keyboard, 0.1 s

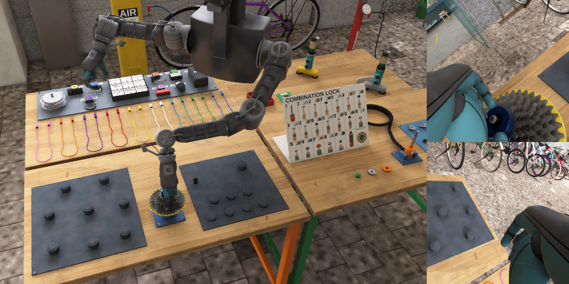R -458 920 1428, 0 100 1, -60 1 -80, 38, tips 15 11 114, 15 83 114, 6 44 74, -10 40 66. L -160 1185 1062, -1 100 -1, -20 1 98, 23, tips 16 -20 106, 17 -72 108, 6 -43 74, -10 -40 66. Base. Camera 1303, 1 65 76, 100 -2 0

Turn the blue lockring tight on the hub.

L> s1 q7 thumb 0 2 0 index 0 5 0
